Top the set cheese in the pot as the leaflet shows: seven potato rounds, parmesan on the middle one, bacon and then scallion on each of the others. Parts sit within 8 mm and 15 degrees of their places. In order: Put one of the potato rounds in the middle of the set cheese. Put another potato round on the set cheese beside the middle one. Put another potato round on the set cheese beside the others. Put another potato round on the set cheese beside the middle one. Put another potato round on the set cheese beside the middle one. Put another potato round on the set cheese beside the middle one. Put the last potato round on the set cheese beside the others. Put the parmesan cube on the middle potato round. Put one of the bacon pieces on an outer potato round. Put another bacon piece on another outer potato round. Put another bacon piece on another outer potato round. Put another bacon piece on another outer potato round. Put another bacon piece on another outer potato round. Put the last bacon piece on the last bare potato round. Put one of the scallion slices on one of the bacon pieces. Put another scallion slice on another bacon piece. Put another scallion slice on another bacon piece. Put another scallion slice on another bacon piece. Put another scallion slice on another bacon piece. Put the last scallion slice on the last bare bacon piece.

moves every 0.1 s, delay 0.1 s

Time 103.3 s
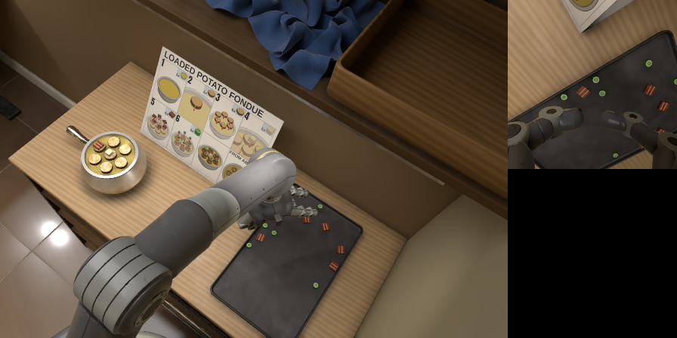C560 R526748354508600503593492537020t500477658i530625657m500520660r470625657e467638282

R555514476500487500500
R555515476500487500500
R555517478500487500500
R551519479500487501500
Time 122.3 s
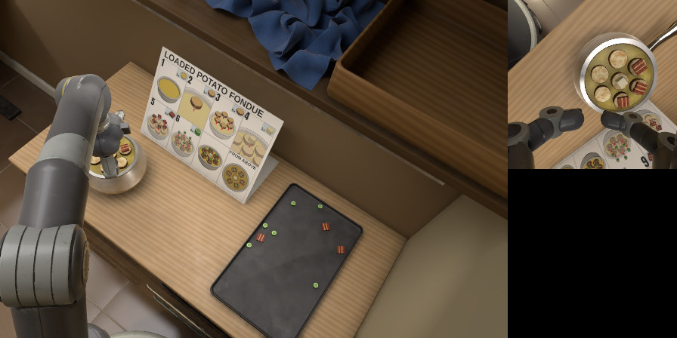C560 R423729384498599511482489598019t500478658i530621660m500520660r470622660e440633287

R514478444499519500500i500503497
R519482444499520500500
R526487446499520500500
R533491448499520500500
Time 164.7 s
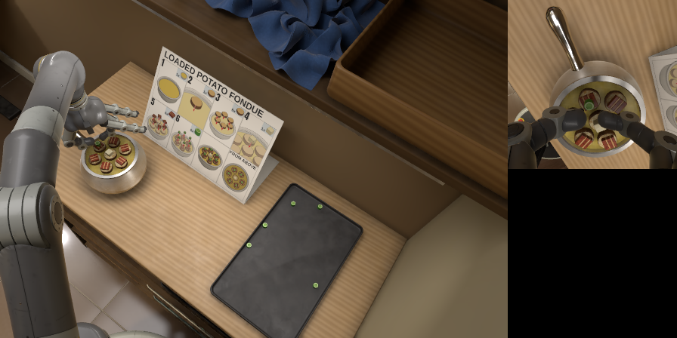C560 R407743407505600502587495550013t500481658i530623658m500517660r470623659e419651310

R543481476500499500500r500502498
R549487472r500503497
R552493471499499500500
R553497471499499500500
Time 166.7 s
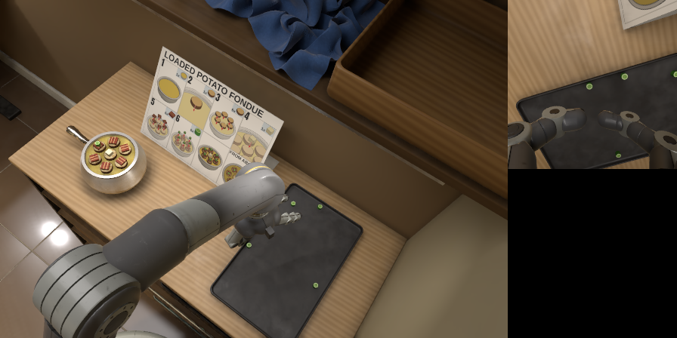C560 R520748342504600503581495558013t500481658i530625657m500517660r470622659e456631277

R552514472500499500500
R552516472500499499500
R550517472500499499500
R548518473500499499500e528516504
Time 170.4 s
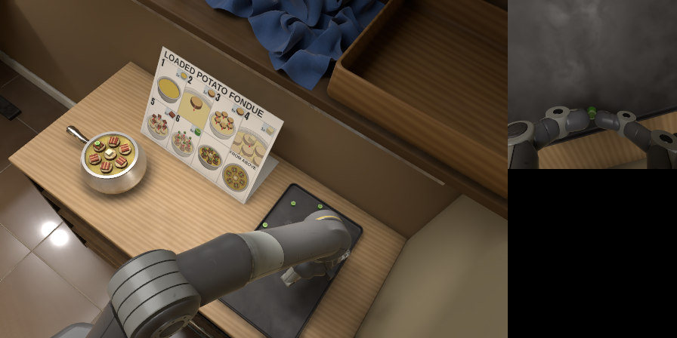C560 R553759324505600504581494559005t500484658i530616664m500513660r470618663e475640279

R450477531499507500500
R448480531500507501500
R449482531500507501500
R449484532499507501500
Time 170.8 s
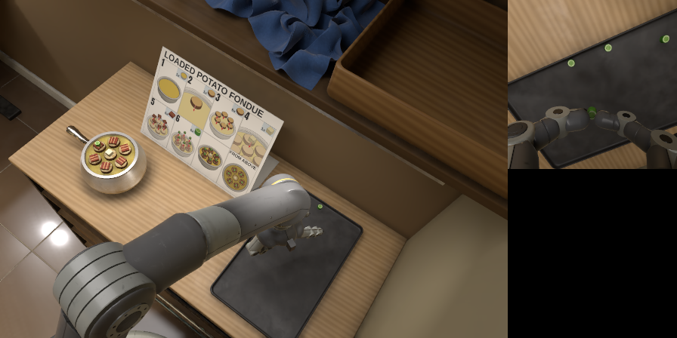C560 R531748338505600503587494549005t500485658i530615664m500513660r470619662e461633278

R448486533499507501500
R447488533500507501500
R447489533500507500500
R447490532500507500500
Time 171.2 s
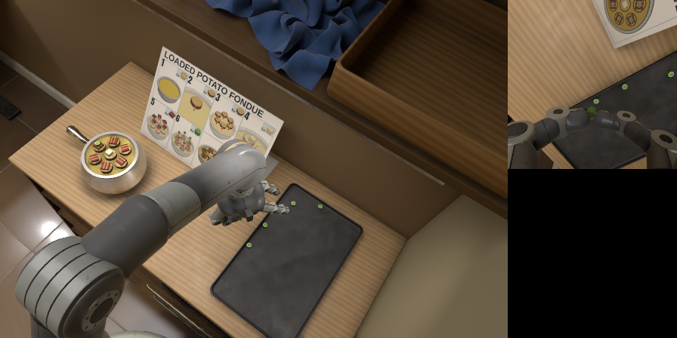C560 R508741353505600502592495538005t500485658i530615664m500513660r470619662e451631279

R447491533500507501500
R448492533500507501500
R447493533500507500500
R446495533500507500500
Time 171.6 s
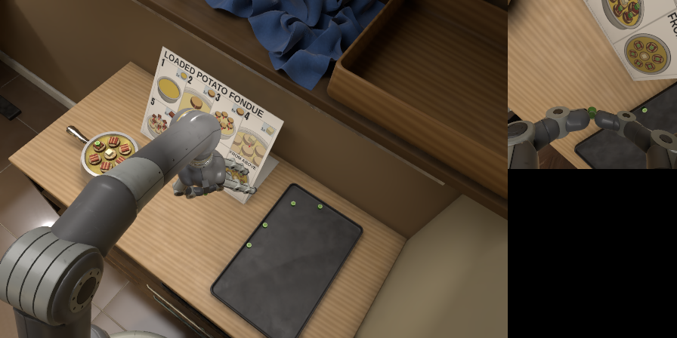C560 R482737370505600501596495526005t500485658i530615664m500513660r470619662e444631283

R446495533500507500500
R447497533500507501500
R447498533501507501500
R447498533501507500500
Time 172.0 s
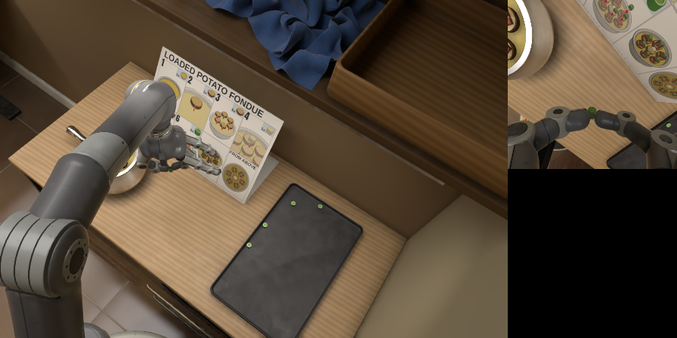C560 R458735385505600500599495515005t500485658i530615664m500513660r470619662e437635291

R446499533500507500500
R446502533500507500500
R447504533501507500500
R450506531501507501500
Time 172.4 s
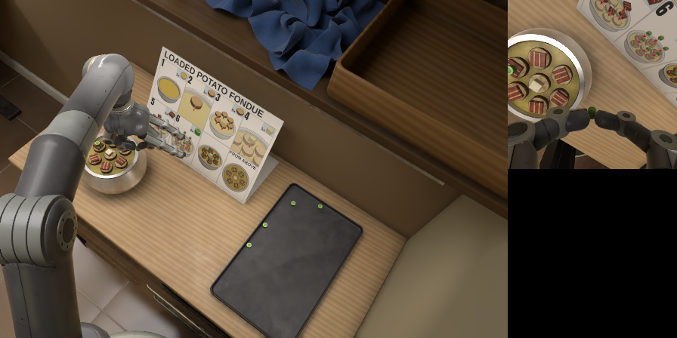C560 R437735398506600499600494505005t500485658i530615664m500513660r470619662e428643302

R457508527501507501500
R468510520501506500500
R479511513501504500500
R490508507501503501500
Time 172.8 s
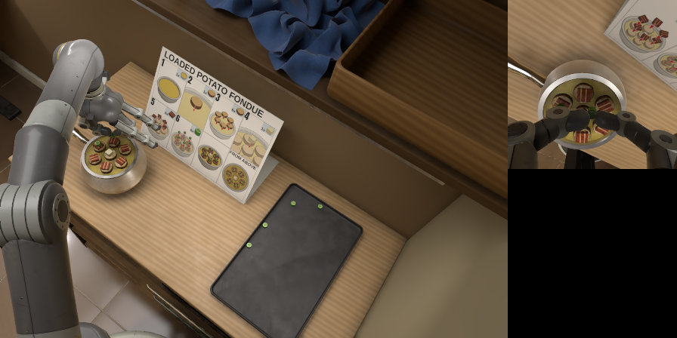C560 R417739411506600499600494493005t500485658i530615664m500513660r470619662e420654313

R497504502
hold
hold
hold
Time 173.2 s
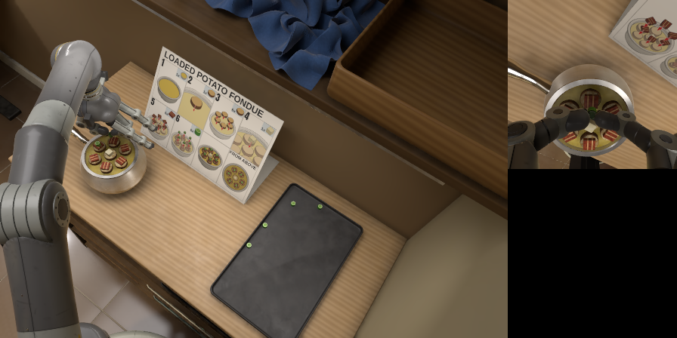C560 R415741412505600500599495491005t500485658i530615664m500513660r470619662e419657315

R500505500
R500510500
R500512500
R500510500
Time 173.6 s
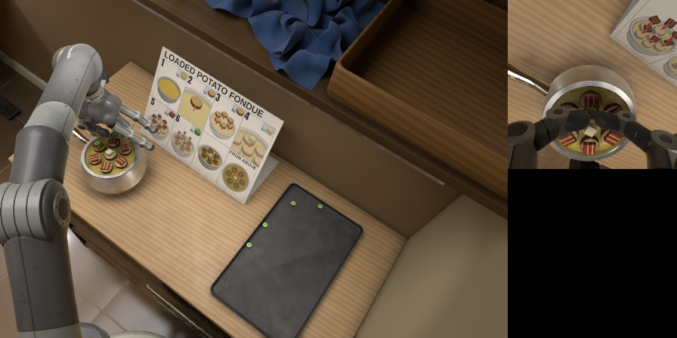C560 R415743412505600500600495491005t500485658i530615664m500513660r470619662e419657315

R501507499
R501505499
hold
hold
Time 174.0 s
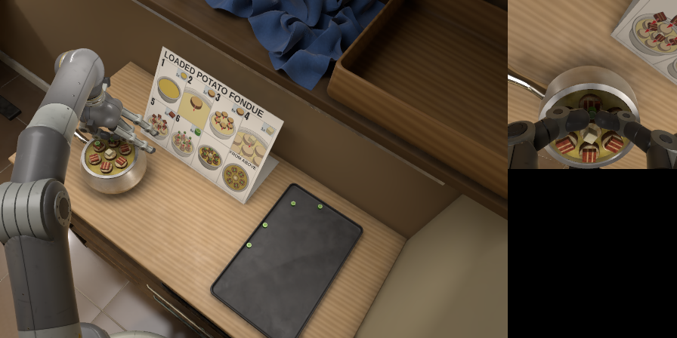C560 R415747412505600500600495491005t500485658i530615664m500513660r470619662e419657315

hold
Rt500501500m500499500
Rt500500499m500499500
Rt500498500m500502500
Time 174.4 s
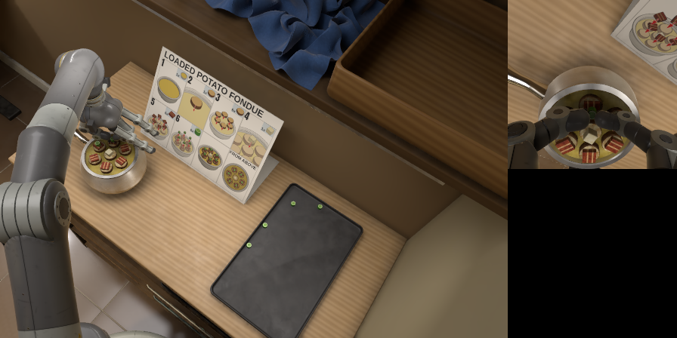C560 R415747412505600500600495491005t500485658i530615664m500513660r470619662e419657315

Rt500497500m500503500
Rt500497500i500501499m500504500
Ri500505496r500503497
Ri500506496r500504496
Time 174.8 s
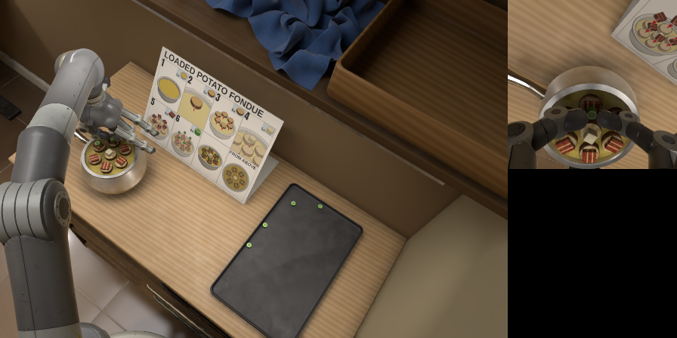C560 R415747412505600500600495491010t500482658i530615664m500515660r470619662e419657315

Rt500499500r500505496
R501495500i500504497
R502485500i500504497
R510475497500502500500r500505496
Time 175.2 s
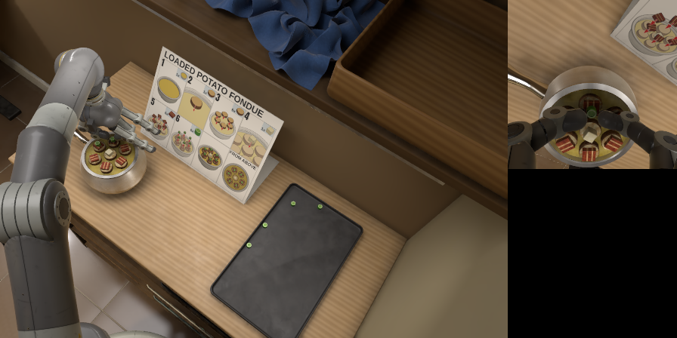C560 R415745412505600500600495491012t500481658i530622659m500517660r470621660e419657315

R522468493500507500500
R537470489500511500500r500502498
R550480484499515500500
R557490480499517500500
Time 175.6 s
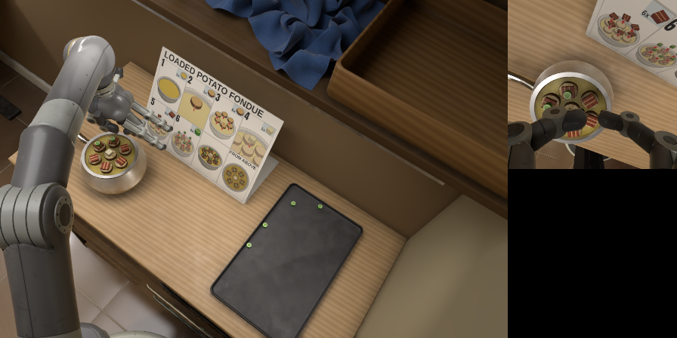C560 R425733409505600500598495482013t500481658i530625657m500517660r470625657e422652311

R558497478499517500500
R558500476500517500500
R557504475500517500500e513489487
R557506473499517500500
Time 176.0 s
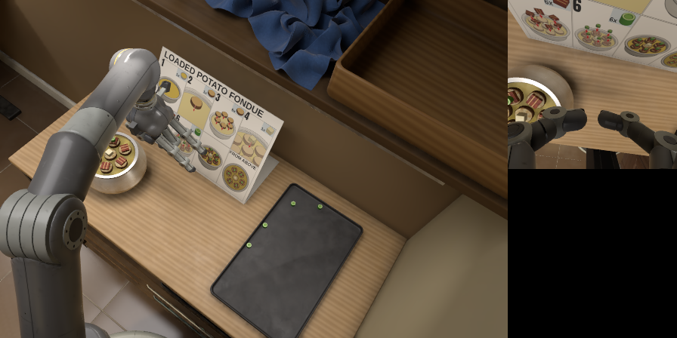C560 R453731398504600498589495454013t500481658i530625657m500517660r470625657e431645304

R556507473499517499500
R556507473500516499500
R556508472500516500500
R556509473500517500500
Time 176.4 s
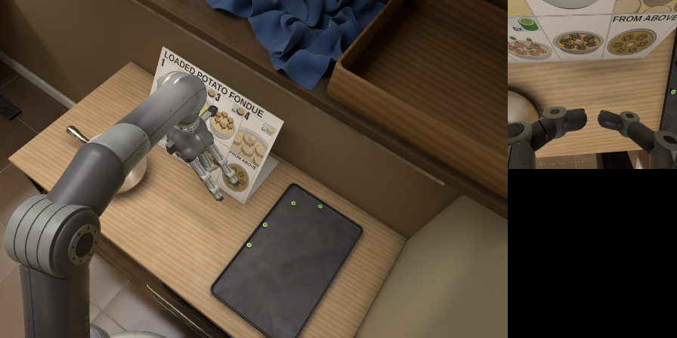C560 R478735385504600497574495433013t500481658i530625657m500517660r470625657e437641300

R555511473499517499500
R555512473499517499500
R556512474500517500500
R557513476500517500500
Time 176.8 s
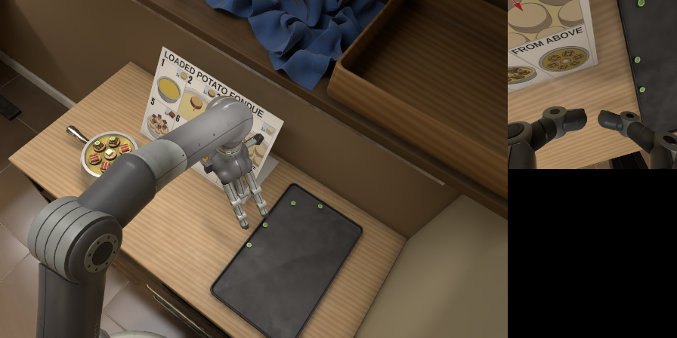C560 R499739374503600495556495417013t500481658i530625657m500517660r470625657e445642299

R557514478500517499500
R557516483500517499500
R558519487500517500500
R556523498500517500500
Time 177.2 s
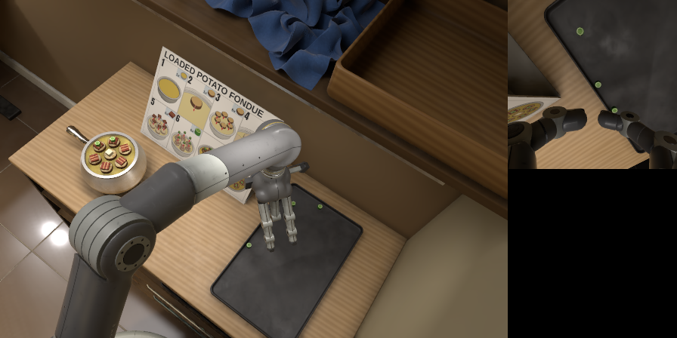C560 R528747364501600495529494404013t500481658i530625657m500517660r470625657e456647302

R550527513501517499500
R538529526501517499500
R522528534500517499500
R509523531501514499500
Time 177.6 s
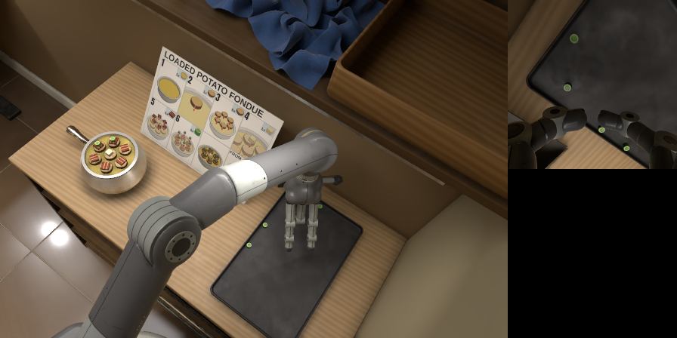C560 R548758370499600494503494400013t500481658i530625657m500517660r470625657e472666312

R501518522501511499500
R499510511501507499500
R499504505
R499500502
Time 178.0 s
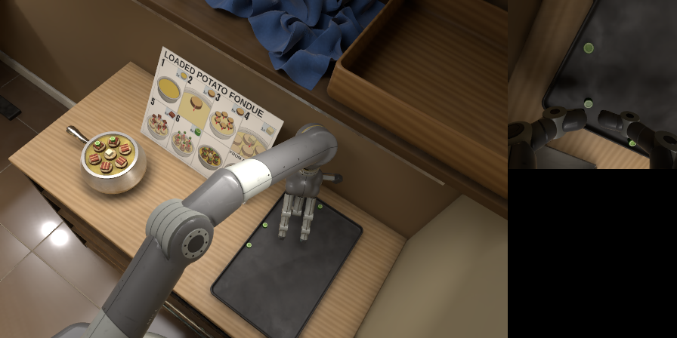C560 R549765378499600494488494401013t500481658i530625657m500517660r470625657e477679317

hold
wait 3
R500499500
hold
R500499500
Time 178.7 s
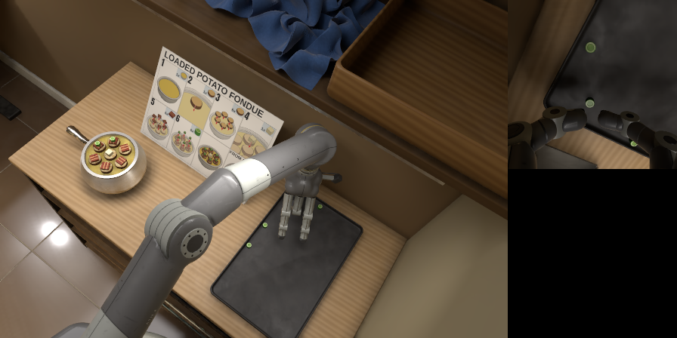C560 R549765378499600495488495401013t500481658i530625657m500517660r470625657e477679317

hold
hold
R500506500t500498500m500501500
R499513500
R499516500
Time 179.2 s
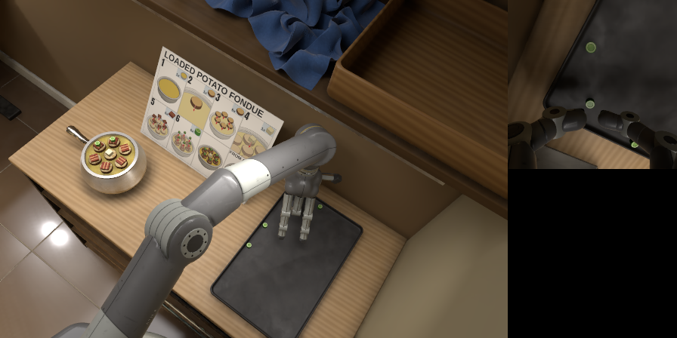C560 R549766378499600495488495401013t500481658i530625657m500517660r470625657e477679317

R500514500
R500510500
R500506500
R500502500
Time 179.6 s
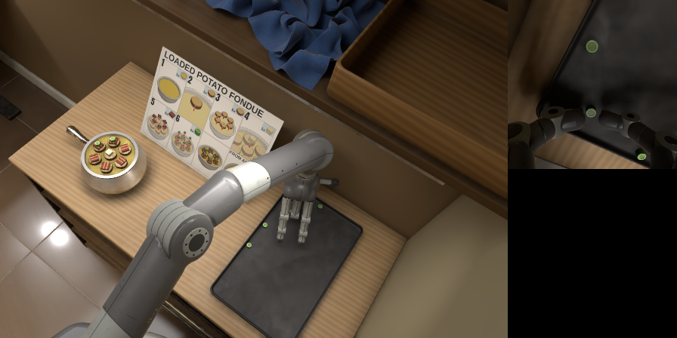C560 R549772379499600495488495401015t500479658i530625657m500518660r470625657e477681318

hold
R500500500
hold
Rt500505500m500495500
Rt500506500
Rm500494500
Rt500504500m500494500
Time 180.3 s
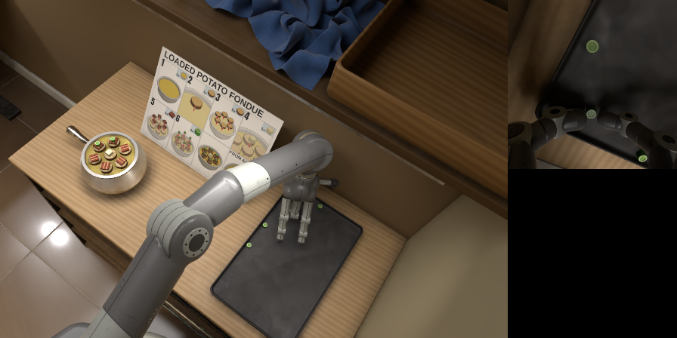C560 R549773379499600495488495401009t500482658i530625657m500515661r470625657e477682318

Rt500499500m500498499
Rt500500499i500498502m500498498r500497503
Ri500497503r500495504
R500498500t500502499i500496503m500497499r500495504
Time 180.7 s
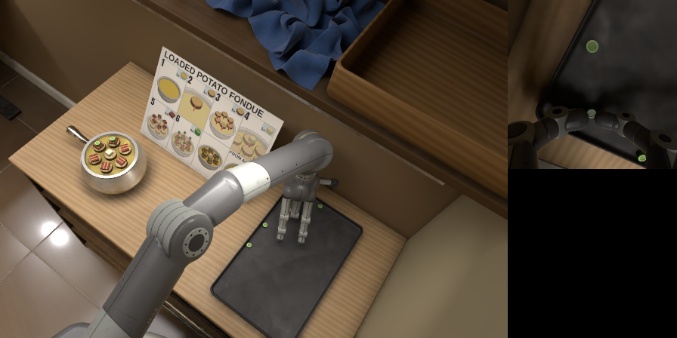C560 R549773379499600495488495401006t500483659i530625657m500513661r470625657e477681318

R500495499i500497503
R499487497i500498502r500496503
R497480494i500496503
R491470485500499500500i500498501
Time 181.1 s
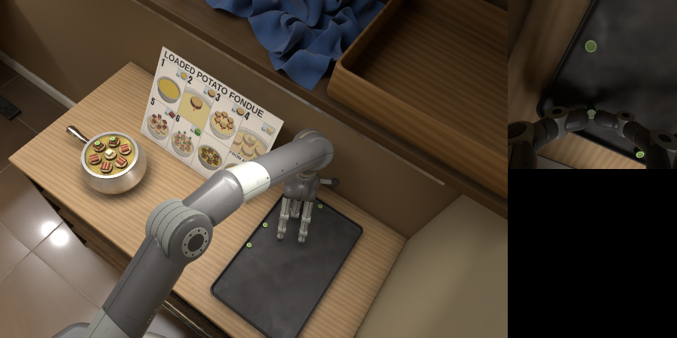C560 R549770378499600495488495401006t500483658i530621661m500512661r470619662e477680318

R483463476500497500500
R473460472500495500500
R463462472499494500500
R453466479499494500500
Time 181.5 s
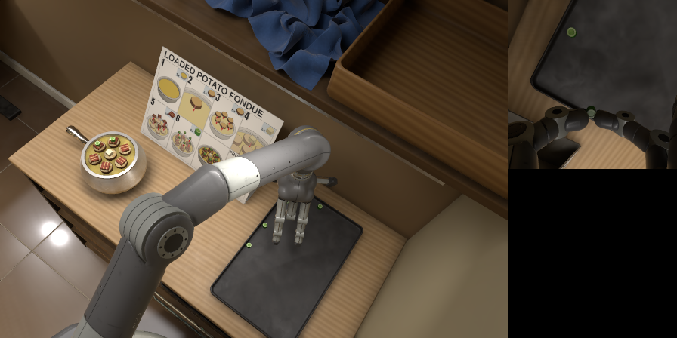C560 R541755369500600496493496400005t500483658i530613666m500512661r470616664e467662312

R446469488499493501500
R443474499498493501500
R442479509498494501500
R442484518498494501500
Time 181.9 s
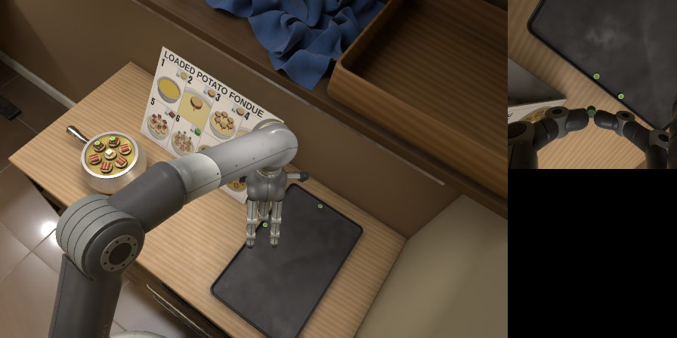C560 R519741364501600496503496400005t500484658i530613666m500512661r470616664e450644301

R442486523499493500500
R443489526499493500500
R444491528499494501500
R445493530500494501500
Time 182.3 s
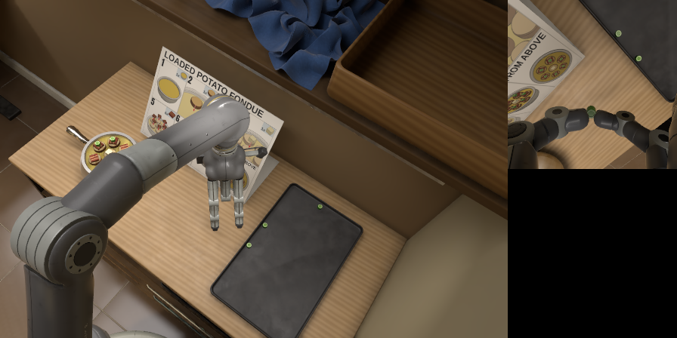C560 R493735374501600495513495401005t500484658i530613666m500512661r470616664e439640298

R446494530500493500500
R445495529500493500500
R444498530500493501500
R444500529500494501500
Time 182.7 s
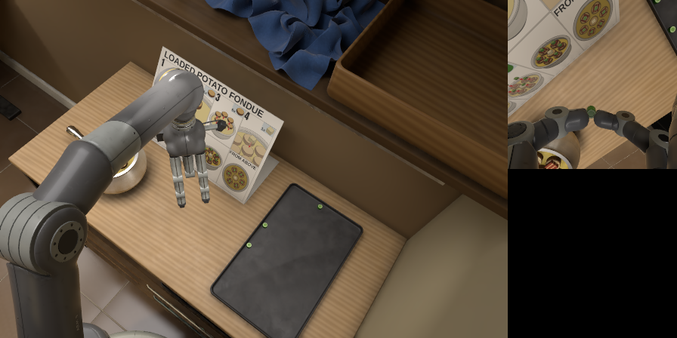C560 R469732387502600495523495403005t500484658i530613666m500512661r470616664e431642302

R443501527500494500500
R443503524500493500500
R443506521501493501500
R449510517501494501500
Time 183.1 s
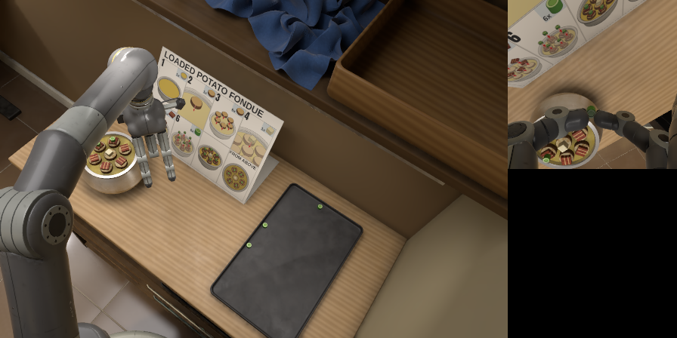C560 R447732398502600494531494405005t500484658i530613666m500512661r470616664e423649308

R457513512501494500500
R472515507500495500500
R486513503500496501500
R496507501501498501500
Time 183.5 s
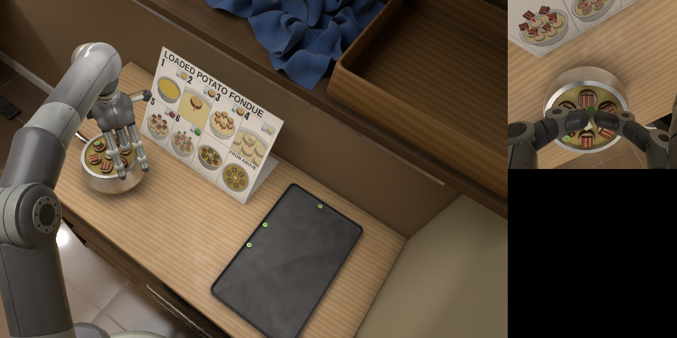C560 R425738406503600494541494409005t500484658i530613666m500512661r470616664e416654312

hold
hold
hold
hold
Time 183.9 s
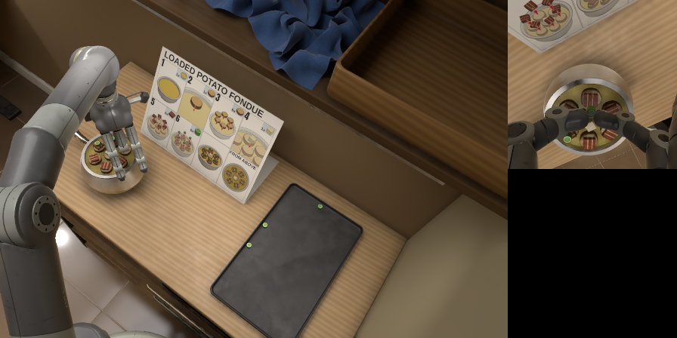C560 R424740406502600495542495410005t500484658i530613666m500512661r470616664e415654312

R500500500
hold
R501501500
hold
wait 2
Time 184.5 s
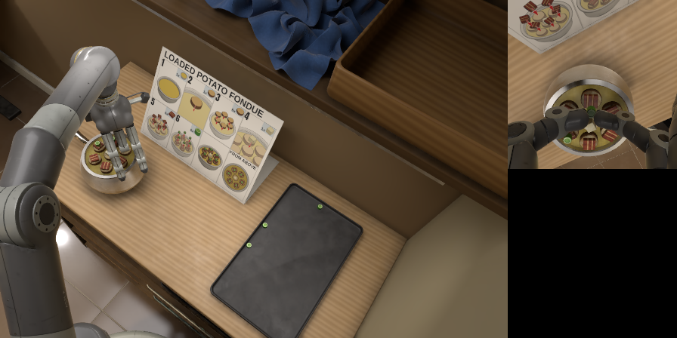C560 R424741406502600495542495409005t500484658i530613666m500512661r470616664e416654312

R500505499
R500510499
R500512499
R500510500
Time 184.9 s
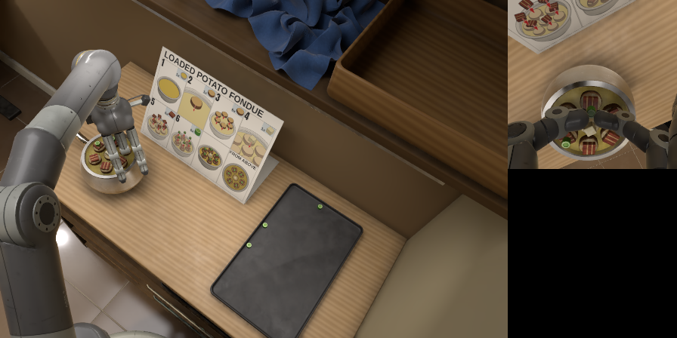C560 R424743406502600495542495409005t500484658i530613666m500512661r470616664e415655312

R500507500
R500505500
hold
hold
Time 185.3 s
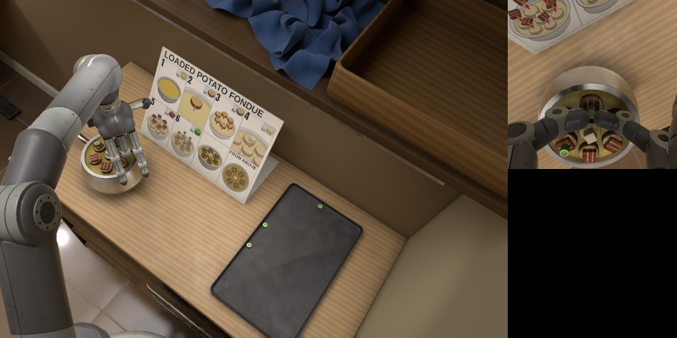C560 R424746406502600495542495410005t500484658i530613666m500512661r470616664e415656313

hold
Rt500501499i500503498m500499499
Rt500500499i500501500m500499500
Rt500498500m500502500
Rt500497500m500503500
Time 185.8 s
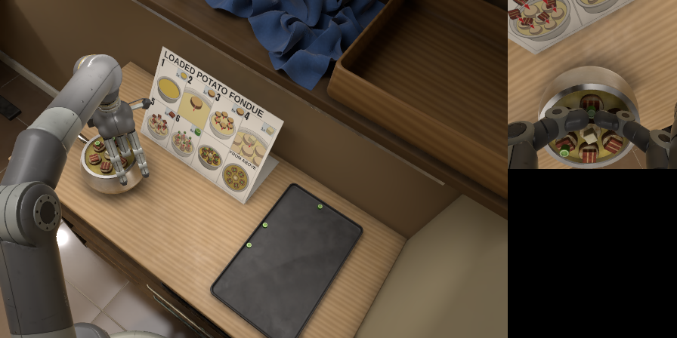C560 R424746406502600495542495409005t500484658i530614666m500512661r470616664e415656313

Rt500496500i500499501m500505500r500501500
Rt500499500i500506496r500504497
Ri500508494r500506495
Ri500507494r500505496
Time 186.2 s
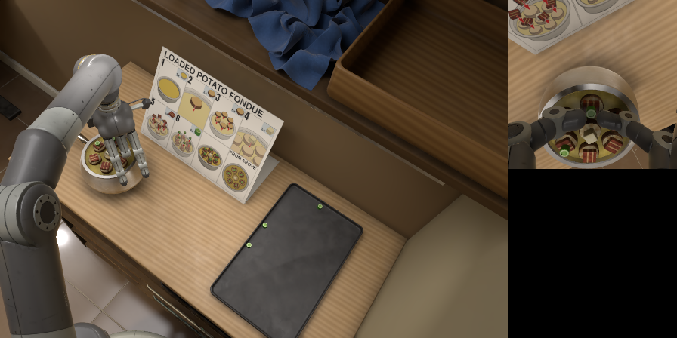C560 R424746406502600495542495409012t500480658i530615665m500516661r470619662e415656313

R501495498i500506495m500500499
R502485497i500504496r500505496
R508477489i500503497r500503497
R518473476
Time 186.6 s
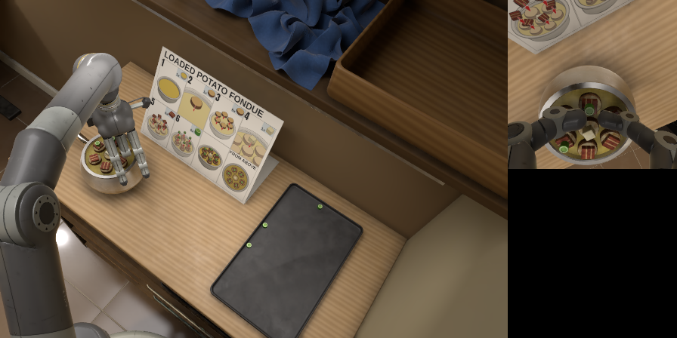C560 R424744405502600495542495409012t500481658i530623659m500517660r470623658e415654312

R529477465500495500500r500502498
R539486459499487500500
R547496459499478499500r500504496
R551503462499471499500
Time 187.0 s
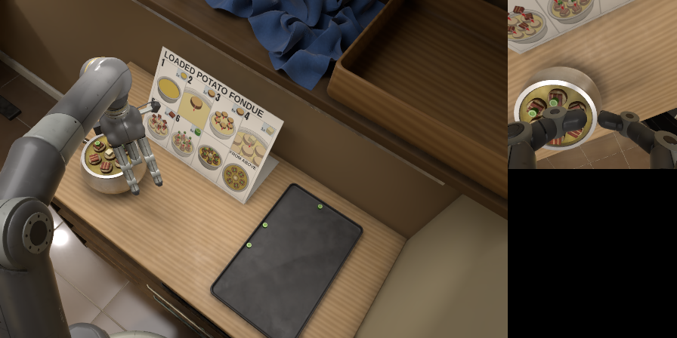C560 R436734391502600496551495414012t500481658i530624657m500517660r470622659e420642299

R552507464499467500500
R554511468499466500500
R556514472499466499500r500503497
R557516475499466499500
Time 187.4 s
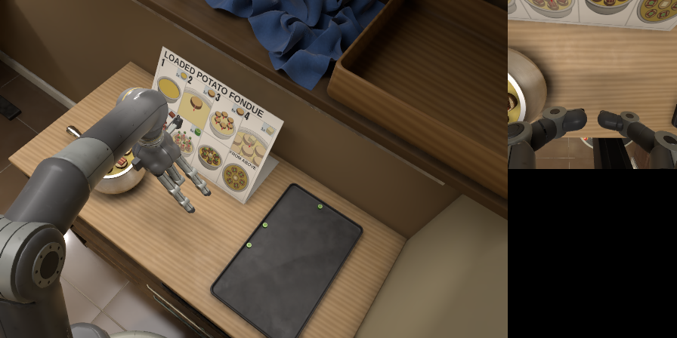C560 R459737375504600498585495448012t500481658i530624657m500517660r470622659e430633288

R557516478499466499500r500503497
R558518481500467499500
R559520485500467499500
R559520488500466499500
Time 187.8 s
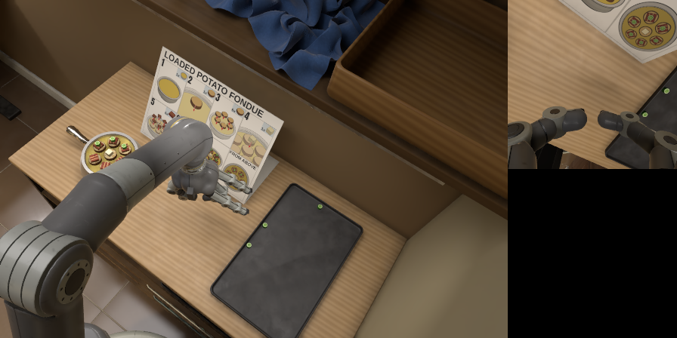C560 R481744366506600499599494492012t500481658i530624657m500517660r470621660e441632286

R559521491501466499500r500503497
R559523494501466500500
R555524497501466500500
R549524500501466499500r500503497
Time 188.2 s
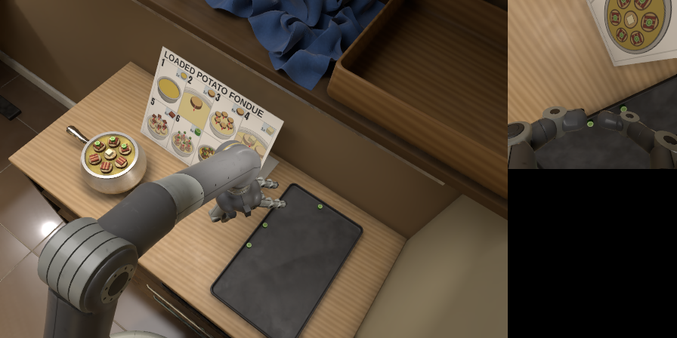C560 R507753361506600503590493543012t500481658i530624657m500517660r470620661e455637289

R536520501501470499500
R522517502501477499500r500503497
R511511502501486499500r500503497
R503504501r500503497
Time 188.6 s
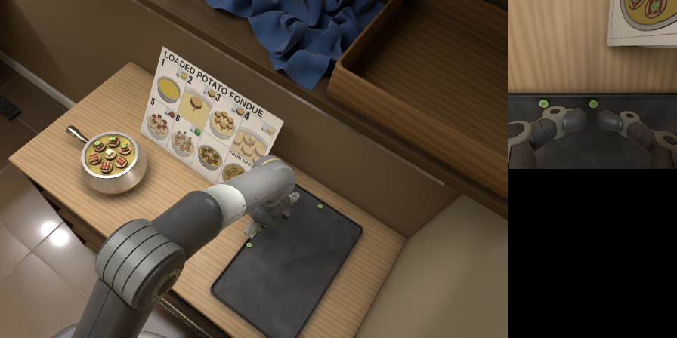C560 R526763360504600506560493580012t500481658i530624657m500517660r470619662e469644292

Rr500503497
Rr500503497
R500500500r500504496
R500504500500500500500t500498500m500502500
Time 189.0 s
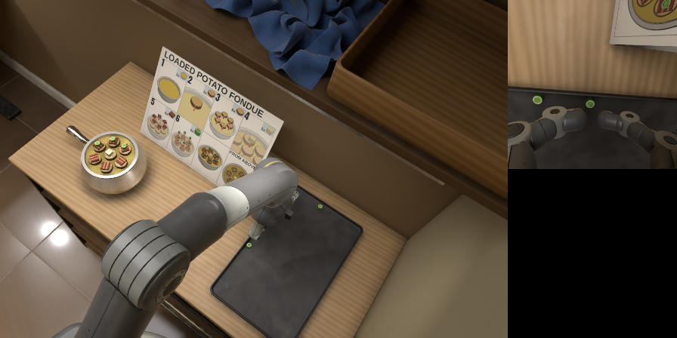C560 R528765361504600507553492584012t500481658i530624657m500517660r470616664e470645292

R500510500r500506495
R500514500
R500514500
R499511500r500505496
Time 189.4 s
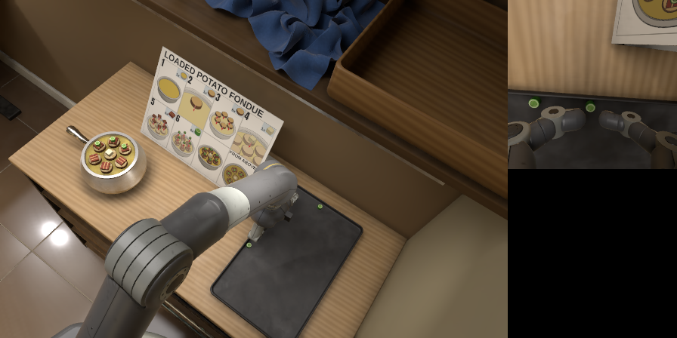C560 R528769361504600506553492585016t500480658i530624657m500518660r470617664e471646293

R500508500r500505496
R500504500r500505496
R500501500r500504496
Rr500503497
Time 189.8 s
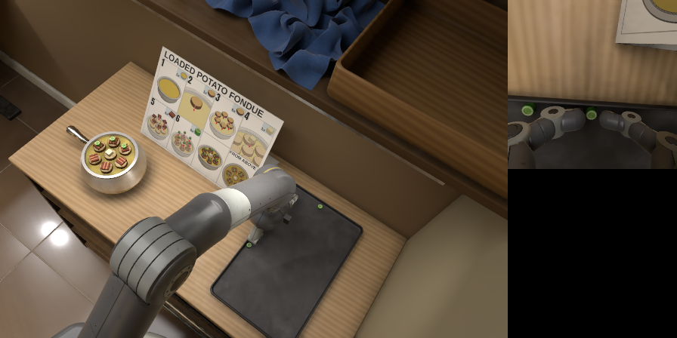C560 R528773361504600506553492584016t500479658i530624657m500518660r470622660e472648294

hold
hold
Rt500505500m500495500
hold
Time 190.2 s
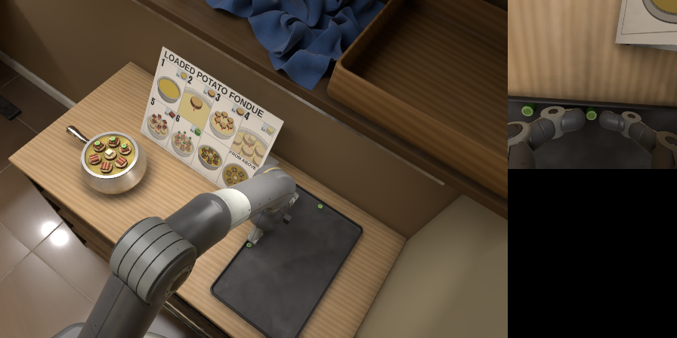C560 R528773361504600507553492584016t500479658i530624657m500518660r470624657e472648294

Rm500495500
Rt500504500m500495500
Rt500503500m500495500
Rt500499499m500499499
